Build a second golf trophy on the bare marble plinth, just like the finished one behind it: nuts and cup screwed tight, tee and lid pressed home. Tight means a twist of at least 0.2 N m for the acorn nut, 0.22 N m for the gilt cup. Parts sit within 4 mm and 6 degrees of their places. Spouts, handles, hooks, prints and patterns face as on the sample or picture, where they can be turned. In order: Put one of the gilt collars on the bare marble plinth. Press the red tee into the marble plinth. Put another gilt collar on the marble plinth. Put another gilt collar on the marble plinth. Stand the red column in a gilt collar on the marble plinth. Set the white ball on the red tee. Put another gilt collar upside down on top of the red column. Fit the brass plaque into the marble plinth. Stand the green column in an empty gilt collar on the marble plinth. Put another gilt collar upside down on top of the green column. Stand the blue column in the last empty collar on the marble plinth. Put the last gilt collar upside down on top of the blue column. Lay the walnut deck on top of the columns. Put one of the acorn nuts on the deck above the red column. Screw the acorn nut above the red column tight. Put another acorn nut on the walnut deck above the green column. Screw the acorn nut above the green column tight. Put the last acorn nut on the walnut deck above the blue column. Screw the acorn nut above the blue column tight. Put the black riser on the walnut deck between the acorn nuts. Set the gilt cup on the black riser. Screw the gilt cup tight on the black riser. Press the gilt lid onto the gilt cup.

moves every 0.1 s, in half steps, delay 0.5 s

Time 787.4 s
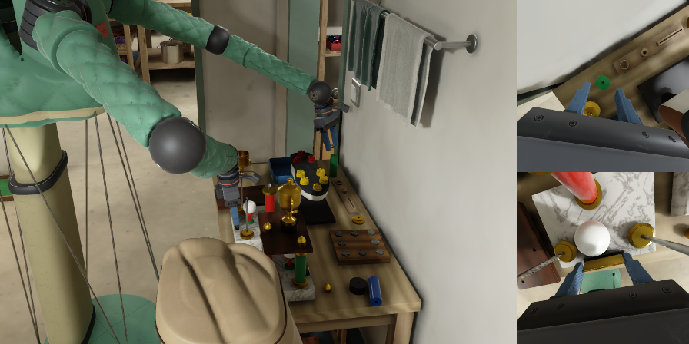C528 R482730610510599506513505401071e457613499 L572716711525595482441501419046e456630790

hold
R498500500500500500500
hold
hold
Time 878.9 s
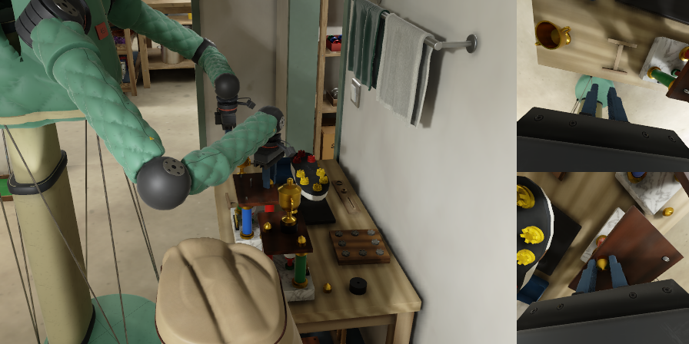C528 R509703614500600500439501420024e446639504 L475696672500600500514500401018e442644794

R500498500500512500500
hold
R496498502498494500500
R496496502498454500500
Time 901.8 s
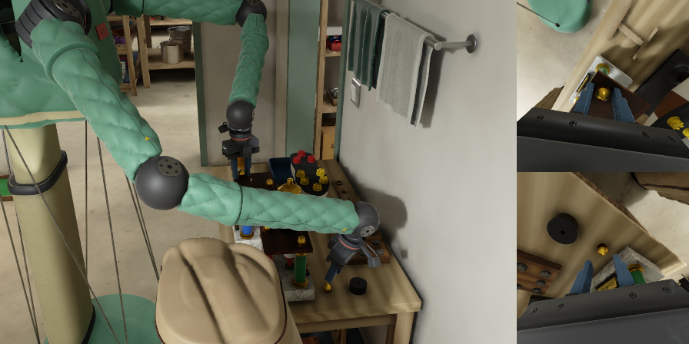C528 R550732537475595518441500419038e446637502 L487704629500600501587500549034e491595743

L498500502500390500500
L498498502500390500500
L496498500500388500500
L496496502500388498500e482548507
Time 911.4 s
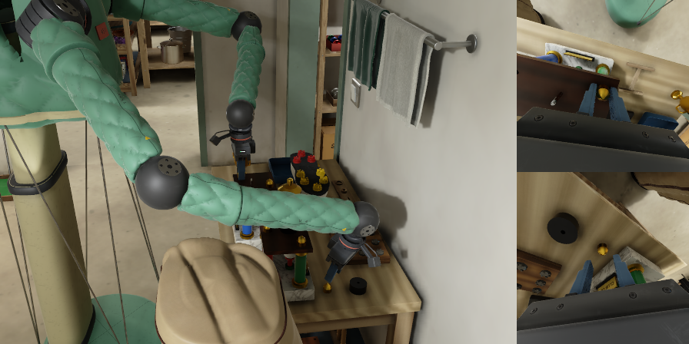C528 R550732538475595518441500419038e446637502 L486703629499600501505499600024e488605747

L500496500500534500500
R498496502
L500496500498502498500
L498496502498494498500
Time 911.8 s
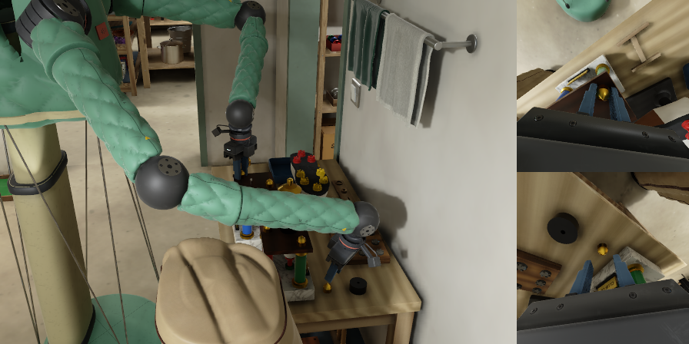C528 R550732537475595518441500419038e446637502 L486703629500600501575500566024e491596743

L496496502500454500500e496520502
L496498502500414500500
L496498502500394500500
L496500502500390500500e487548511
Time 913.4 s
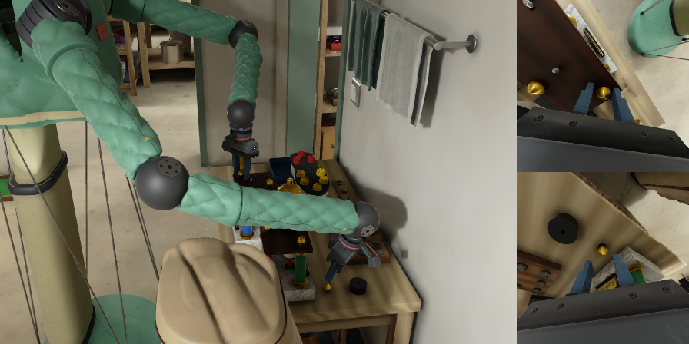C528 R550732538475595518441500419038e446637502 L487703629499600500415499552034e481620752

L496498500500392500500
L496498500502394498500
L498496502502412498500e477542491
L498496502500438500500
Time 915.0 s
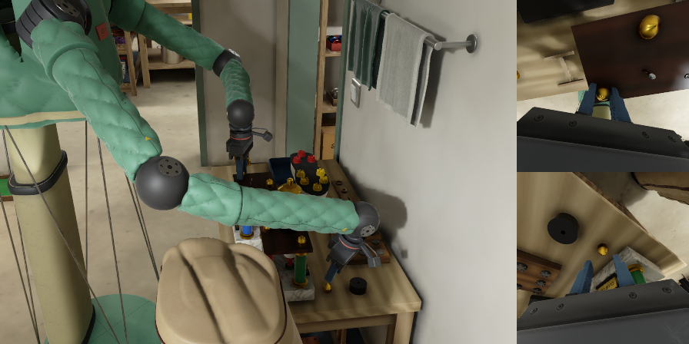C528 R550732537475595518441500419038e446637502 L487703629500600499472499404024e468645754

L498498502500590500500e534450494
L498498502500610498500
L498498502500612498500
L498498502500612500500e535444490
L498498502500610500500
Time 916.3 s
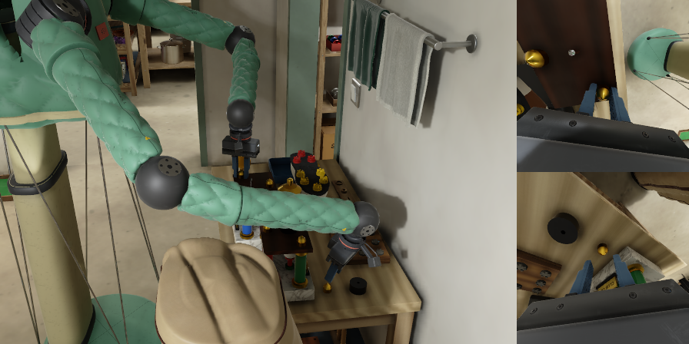C528 R550732538475595518441500419038e446637502 L486703628499600500407499536024e481622752

L502498502500610500500
L502498502500612498500
L502498502498612498500
L502498502498610498500e515458475
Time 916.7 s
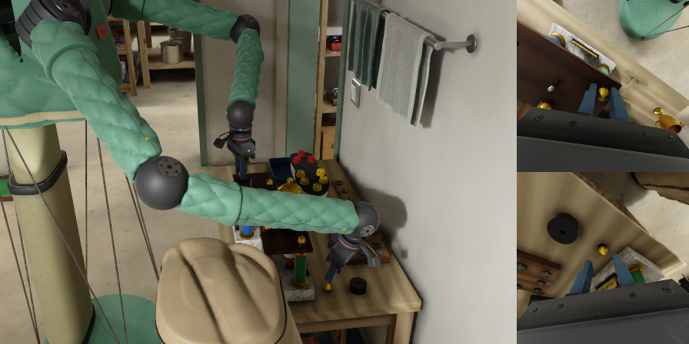C528 R550732538475595518441500419038e446637502 L486703629499600501474499597024e486609748

L502498500498588498500
L502498500500564498510
L500498500500534500500
L500498500498512500500
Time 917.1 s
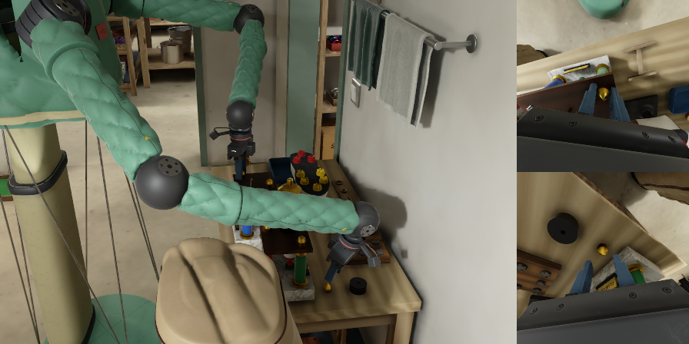C528 R550732538475595518441500419038e446637502 L486703629499600501544499590024e489602746

hold
L496496502500492498500
L496496502500454498500
L496498502500414500500
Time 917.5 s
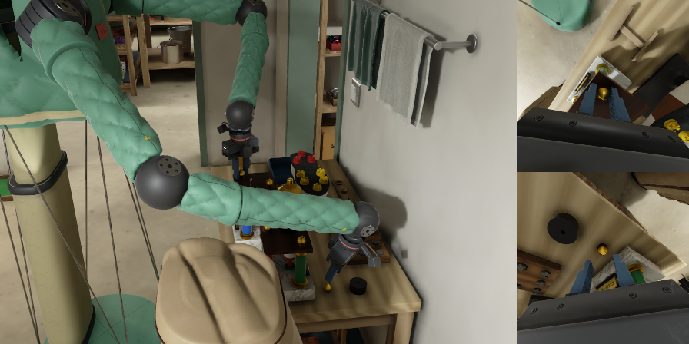C528 R550732538475595518441500419038e446637502 L487703629500600501586500550032e491594742

L498498502500394500500
L498498502500390500500e488544509
L498498502500390500500
L498498500500390498500
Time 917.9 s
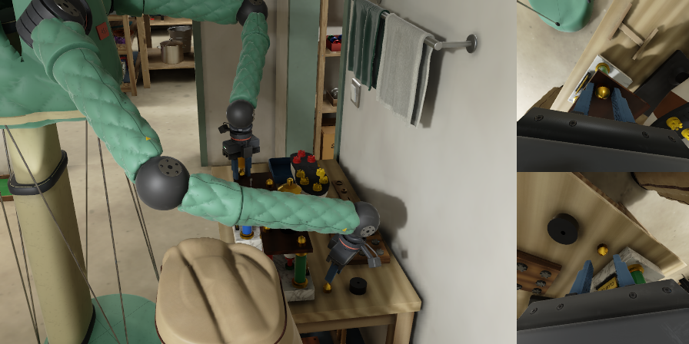C528 R550732537475595518441500419038e446637502 L487703629500600501580500561034e491595743

L496498502500392498500
L496498502500390500500
L498498502500390500500e482548505
L498498502500390500500
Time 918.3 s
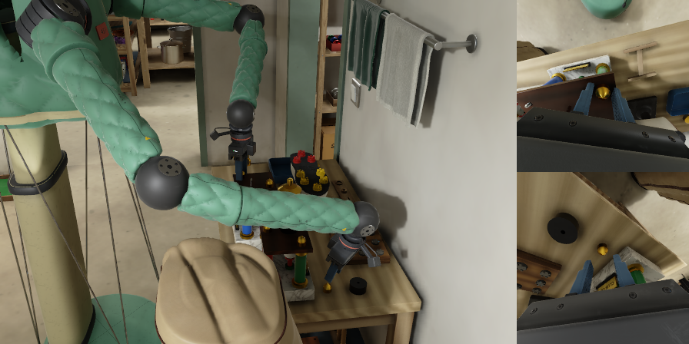C528 R550732538475595518441500419038e446637502 L487703629499600500510500599034e488604747

L498498500500390500500
L498500500500392500500
L498498502500390500500e478550501
L498498502500392500500
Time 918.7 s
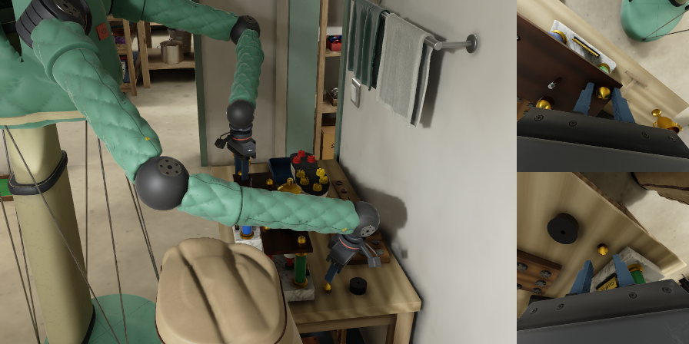C528 R550732537475595518441500419038e446637502 L487703629499600500434500576034e484615750

L496498502500388500500
L496498502500390500500
L498498502500392500500e474552494
L498498502502394500500
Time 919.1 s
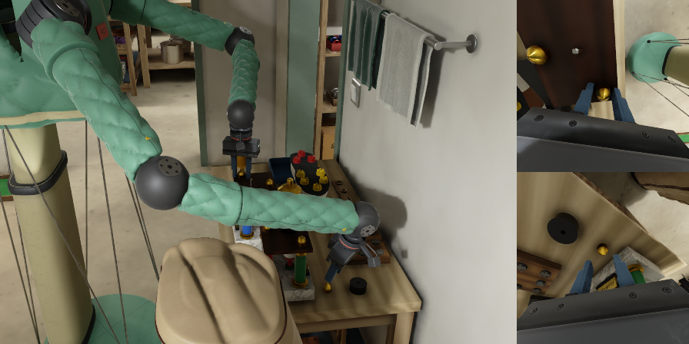C528 R550732538475595518441500419038e446637502 L487703629499600499400499503034e479626753

L498498500500412498500
L498498500500438498500
L498498502500466500500
hold
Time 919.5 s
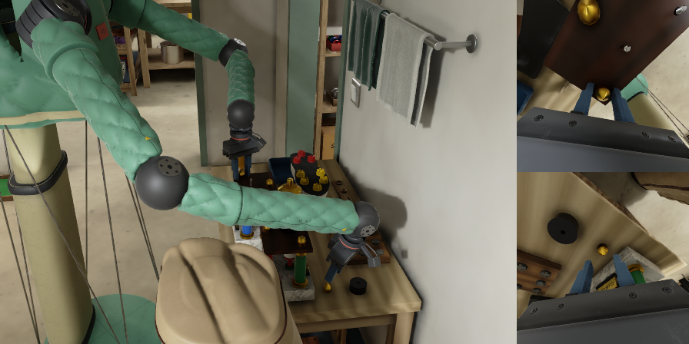C528 R550732538475595518441500419038e446637502 L487704629499600499430499428034e472638754

hold
L498496502500500500466
hold
hold
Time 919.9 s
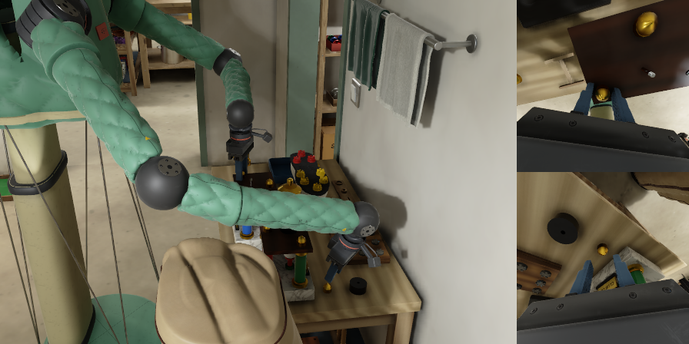C528 R550732537475595518441500419038e446637502 L487703629500600500471500404034e468644754

hold
hold
hold
L498498502500546498500e522470495
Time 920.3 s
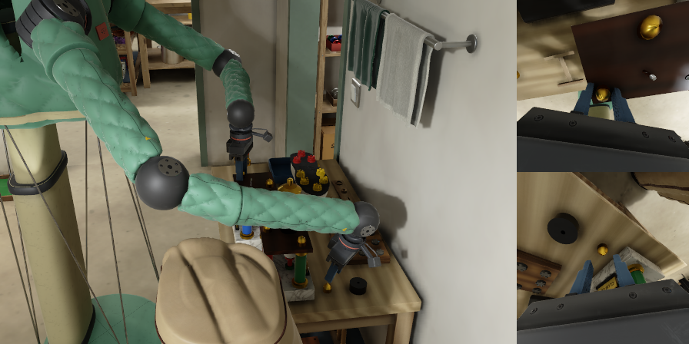C528 R550732538475595518441500419038e446637502 L487704629500600500473499404024e467645754

L496498502500590498500
L496498502500604500500
L498498502500606500500
L498498502500608500500e535442490
L498498502500606500500
L498496502500608500500
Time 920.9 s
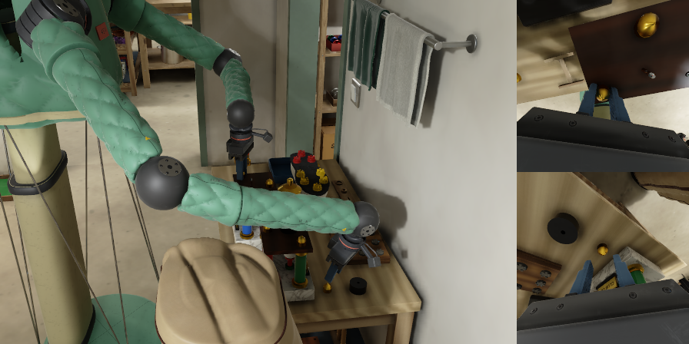C528 R550732538475595518441500419038e446637502 L487704629500600499452499412024e471640754

L498496504500606500500
L498496504500608500500e527448484
L500496504500608500500
L500496504500606500500
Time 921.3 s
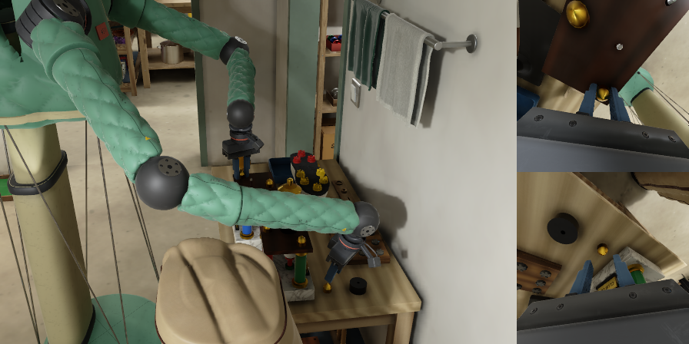C528 R550732538475595518441500419038e446637502 L487704628500600500404499473024e478628753

L500496504500606500500
L500496504500606500500e523450479
L502496502500602500500
L502496502500574500500
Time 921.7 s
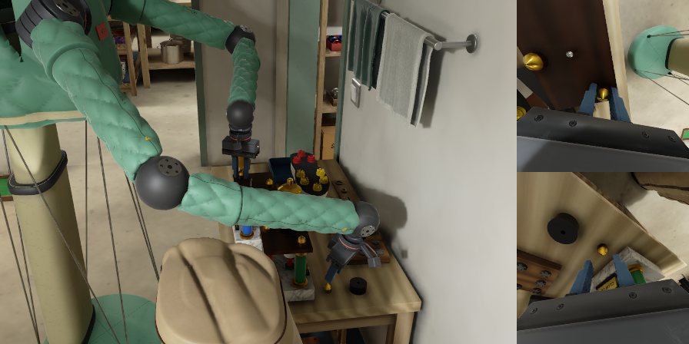C528 R550732537475595518441500419038e446637502 L486704628499600500413499549024e483618751

L502496502500546498500
L502496502500532498500
L502496502500528498500
L502496502500528498500
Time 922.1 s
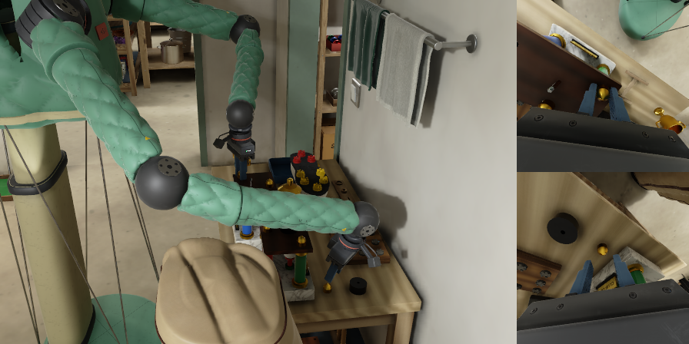C528 R550732538475595518441500419038e446637502 L486704629499600500473500596024e487608748

L502496502500528498500
L502496500500522498500
L500496500500516498500
L500496500500512498500
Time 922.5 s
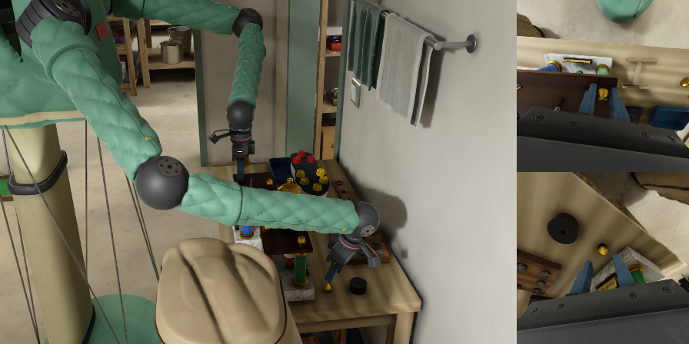C528 R550732537475595518441500419038e446637502 L486704629499600500505500600023e488605747

L500496502500510500500
L498496502500510500500
L498496502500510498500
L498496502500516498500
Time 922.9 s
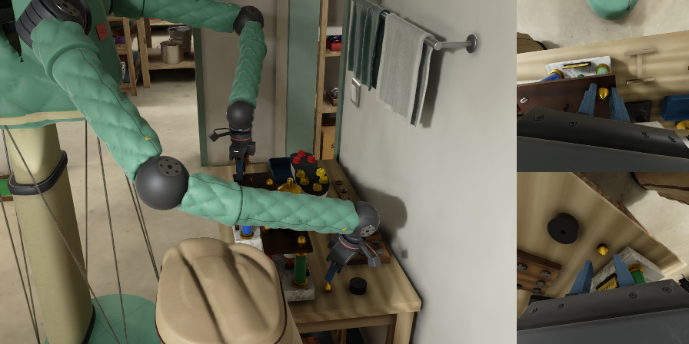C528 R550732537475595518441500419038e446637502 L486704629499600501523500597023e489603746

L498496502500524500500
L498496502500528500500
L498496502500526500500e507486484
L498496502500528500500
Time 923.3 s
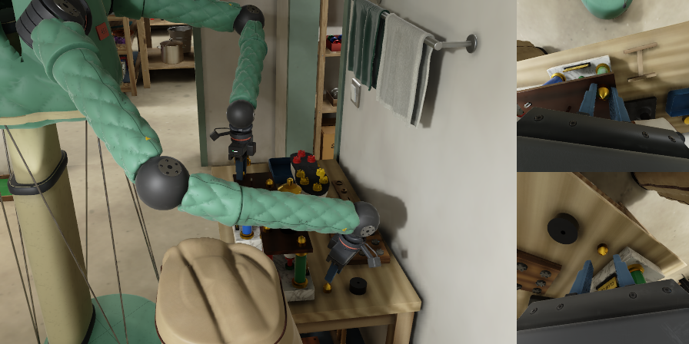C528 R550732537475595518441500419038e446637502 L487704629499600501531500595023e489602746

L498496502500528500500
L498496502500522500500
L498498502500500500500
hold
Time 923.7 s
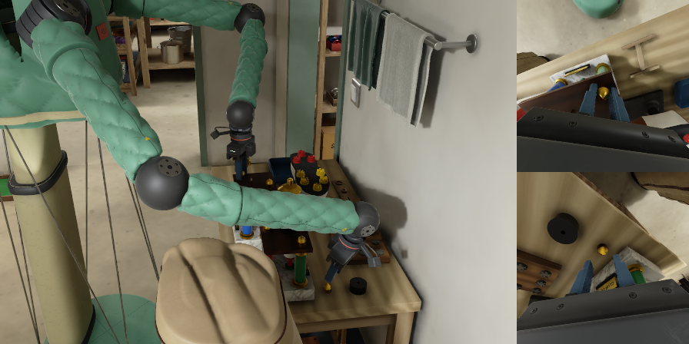C528 R550732537475595518441500419038e446637502 L487704629500600500547500588022e490599745

hold
hold
hold
R496498502 L498498502500500500500
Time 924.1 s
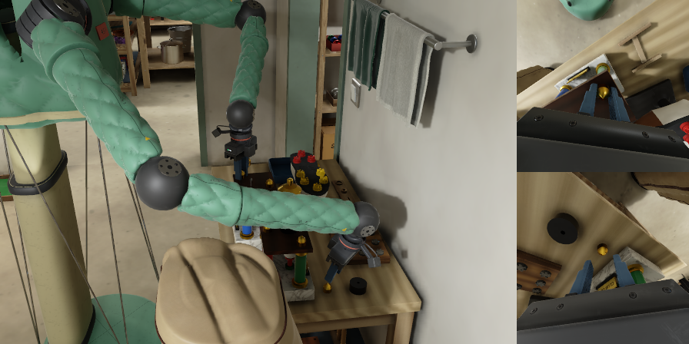C528 R550732537475595518441500419038e446637502 L487704629500600500560500580022e490598744

R492514504 L498496502500508500500
R488532505 L498496502500516500500
R486542507 L498496502500514500500
R486542509
R488532509
R490524507
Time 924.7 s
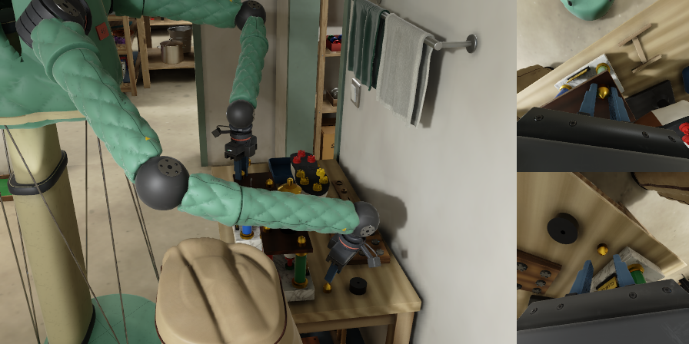C528 R550732538475595518441500419038e446637502 L487704629500600500558500581022e490598744

R492514504
R494506504
hold
hold
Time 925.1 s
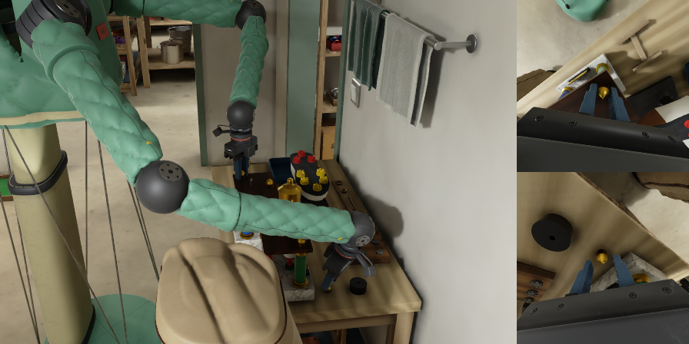C528 R548742539475595519441500419038e445642505 L487704629499600500563500577022e490597744

R498494502500500500462 L498496502500502498511
hold
hold
R498496500 L498498502500502500500
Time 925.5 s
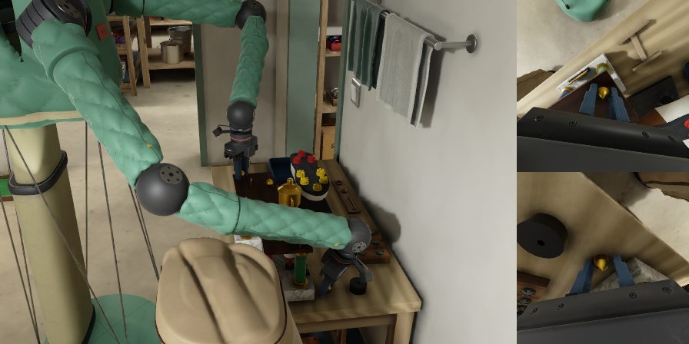C528 R547745540475595518441500419038e445643506 L487704629499600500564500577022e490597744

L496498502
hold
hold
hold
R498478504 L498476502
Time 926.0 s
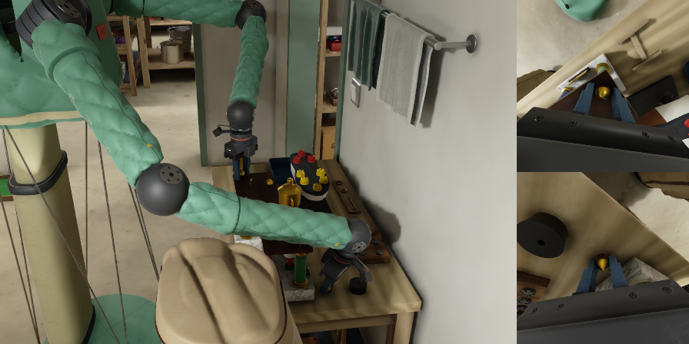C528 R547745540475595519441500419022e445643506 L487703629500600500564500577033e490597744

R498456508 L498456504500500500540
R503434520500494498500 L497448510500494500540
R506422538500486496500e524476503 L495452520500486500535
R505414552498478496500 L497466544500476498500
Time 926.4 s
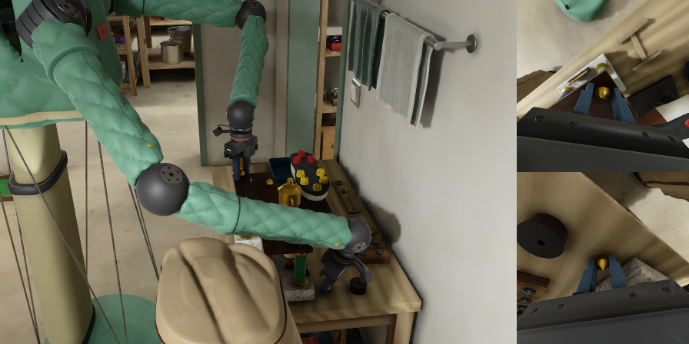C528 R547745540475595519441500419022e445643506 L487704629499600500564500576033e490597744

R501412558498472496500 L494484564500466500500
R494412564500464494500 L495498582500450500500e474504572
R488412563500460494500 L495506588500440500500
R478414561500456496500 L493510589500436500500
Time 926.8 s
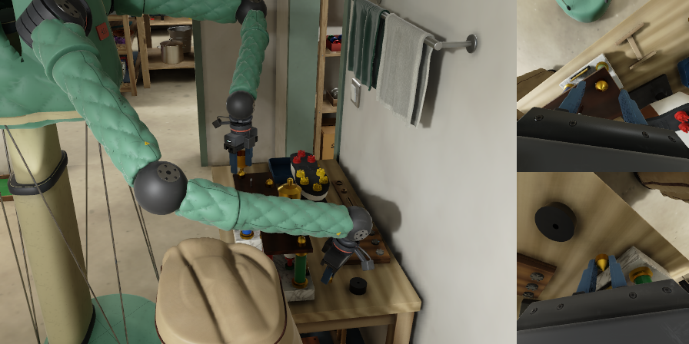C528 R548733544476596517445501416022e445638502 L487694631500600501560500580074e490592748

R471418558498454496500 L493514581500434500500
R461422558498452496500e522474505 L495514576500434500500
R453426559498452498500 L496514572502436498500
R443430555498450500500 L494514572502434500500
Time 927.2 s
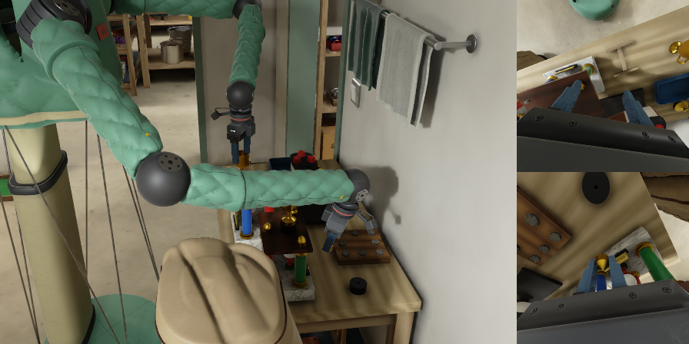C528 R548717555477597511464502407022e447634500 L487693644500600500535500594074e487591759

R433438552498450502500 L494514570500436500500
R425448551496450502500 L494516570500436500500e455518557
R417456549496450502500 L496516572500434498500
R409470545496454504500 L496518574500434500500
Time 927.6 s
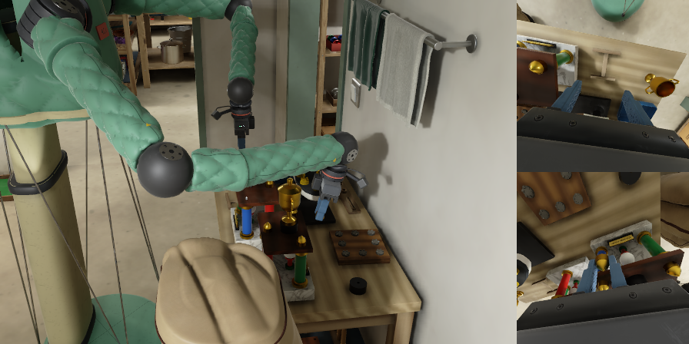C528 R541700568478598501499501400022e448627498 L486696662500600500486500599074e477595777

R404482540496456506500 L494518574500436500500
R402498536496458508500e500502502 L493522579500436500500
R404514532496462508500e500506504 L495524580500436500500
R407530528496466506500 L495532586500436500500
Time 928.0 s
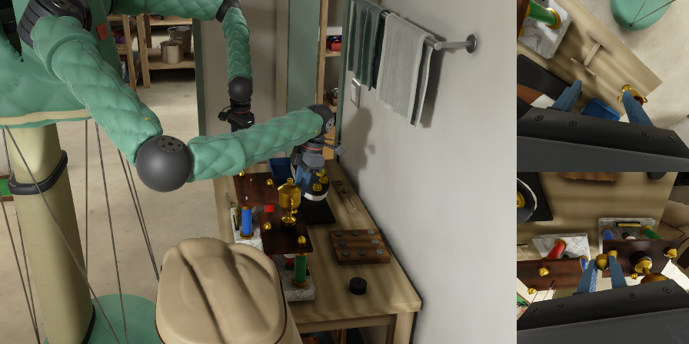C528 R527688579480597490537498407022e449623495 L486700677500600500440500580074e467600792

R419540523498472506500 L495534584502444500500
R443540517498480504500 L496530566502460500500
R467534510500488502500 L496524538500476500500e481506513
R484522503500494502500 L499516516500488498500
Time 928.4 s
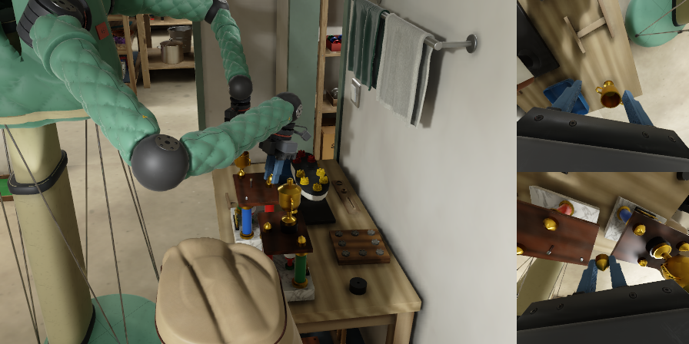C528 R504686589481596480568498427022e447622493 L485705696500600500407500536074e450604809

R492512498 L500510504
R498504498500498500500 L498502498500498500500
hold
hold
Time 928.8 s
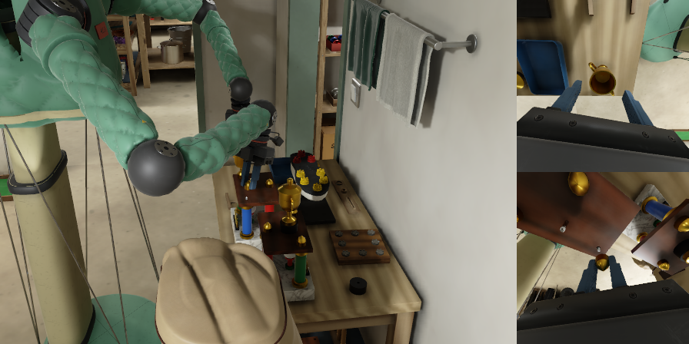C528 R491695593481595476579499438022e445626494 L484712710500600500400500506074e440606817

hold
L498498500
hold
R498498498
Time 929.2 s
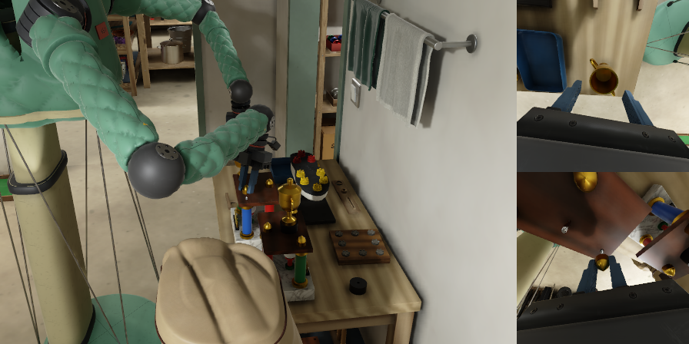C528 R491697593481595475580500440022e445627494 L485714711500600500400500503074e439607817

L500498498
R498498498
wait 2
R498498500
R498500500
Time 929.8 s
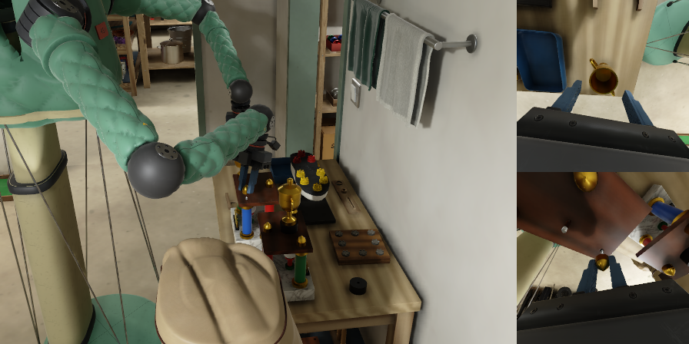C528 R491697593481595475580500440022e445627494 L485714711500600500400500503074e439607817

R498504498
R498508498
R498510498
R498510500
R498508500
R496508500
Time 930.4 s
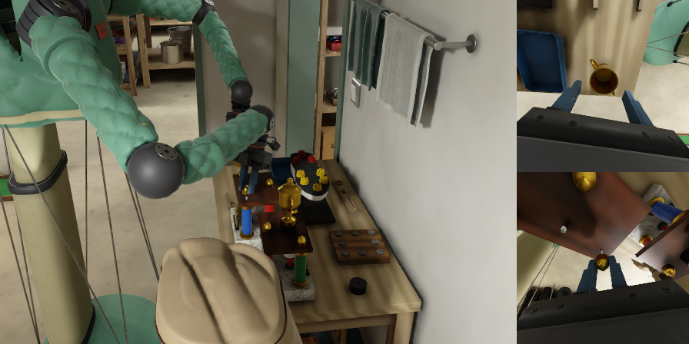C528 R491697592481595475580500440022e444627494 L485714711500600500400500503074e440607817

R496508500
R498508500
R498506498
hold
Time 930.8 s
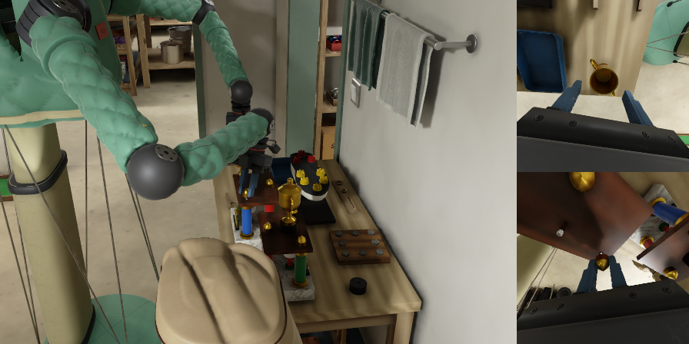C528 R491700592481595475580500440022e444628495 L485714711500600500400500503074e440607817

R498496500
hold
hold
hold
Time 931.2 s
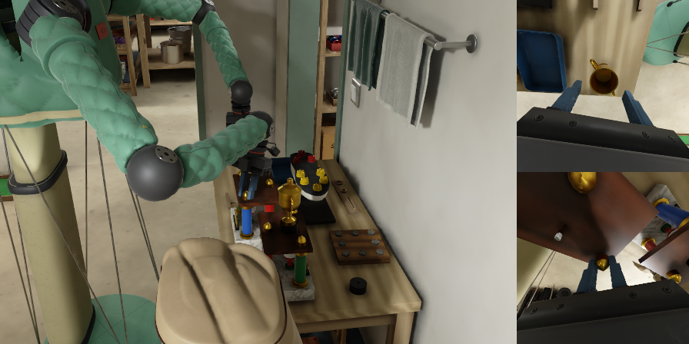C528 R491702592481595475580500440022e444629495 L485714711500600500400500503074e440607817

hold
hold
R498498498500500500511
hold
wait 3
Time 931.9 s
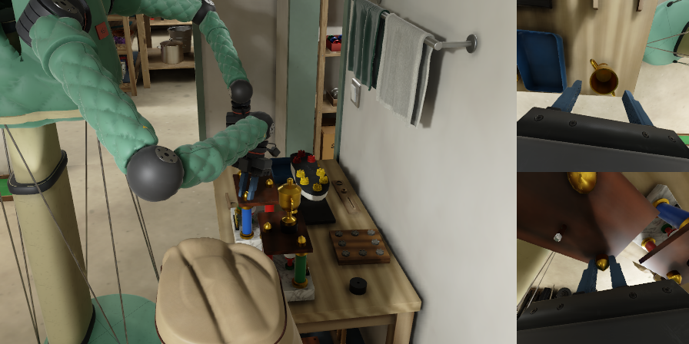C528 R491702592481595475580500440022e444629495 L485714711500600500400500503074e440607817

hold
R502476506
R507456512502498500500
R507456512506482504500
R502468508510462505500
R500478504514448507500
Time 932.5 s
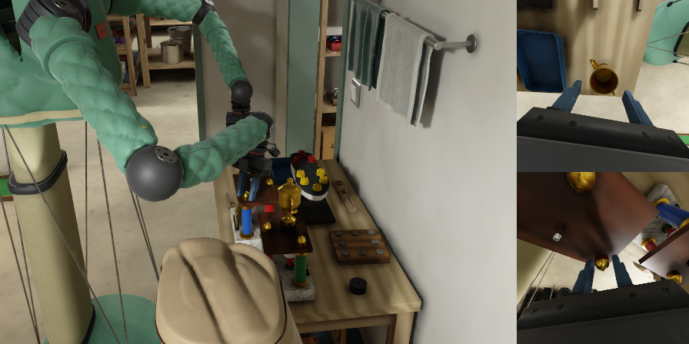C528 R491702592481595475580500440033e444629495 L485714711500600500400500503074e440607817

R498486500518440507505
R498490498518438507500
R496492498516436507500
R496492498516436507500
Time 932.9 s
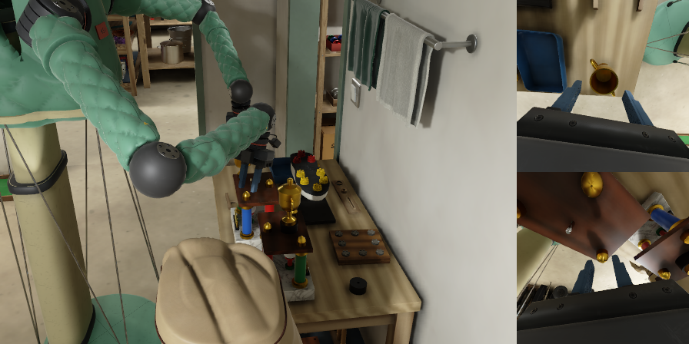C528 R492695594482595477585503447033e445627495 L485714711500600500400500503074e440607817

R498492498516436505500e499480490
R498492500514438503500e501478490
R496492500514436503500
R498492500514436501500
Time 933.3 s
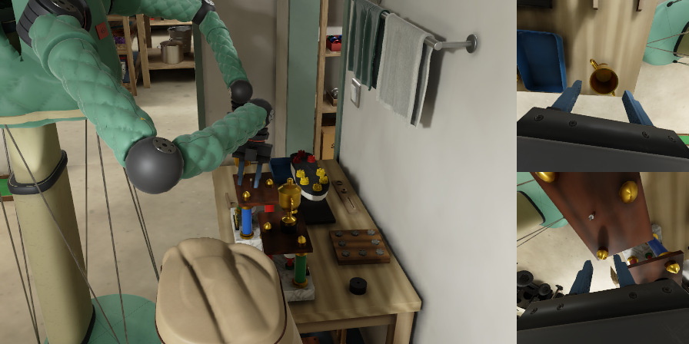C528 R492692594487598482599513496038e444622492 L485714711500600500400500503074e440607817

R498494498514436499500
R496494498512436499500
R496492498510436499500
R496490498510436497500
